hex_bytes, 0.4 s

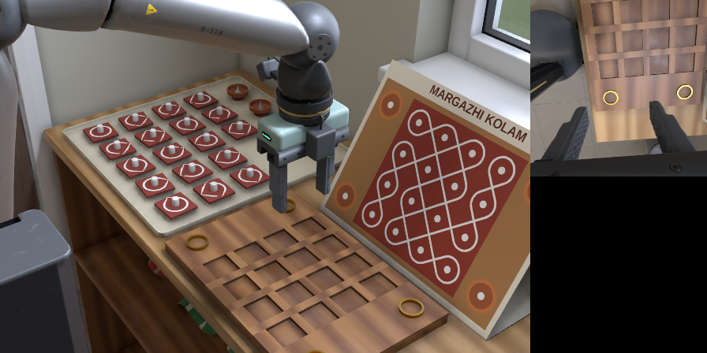R 46 590 834, 0 100 0, 82 0 58, 62. Camera 851, 0 56 83, 100 0 0

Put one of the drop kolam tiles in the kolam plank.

CB8771A0B800800800D2D
